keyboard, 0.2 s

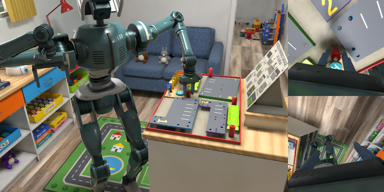R -397 453 1030, -1 100 0, -95 -1 -32, 110. L 249 746 1465, 0 100 -1, -93 -1 -38, 40. Base. Camera 800, -1 46 89, 100 3 0

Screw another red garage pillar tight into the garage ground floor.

L> x8
